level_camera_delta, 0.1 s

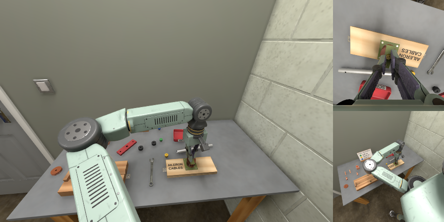R 115 460 371, 0 100 0, -95 0 -31, 10. Base. Camera 548, 0 51 86, 100 0 0

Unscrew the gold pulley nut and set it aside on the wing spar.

R498499499500444500490 B500500500
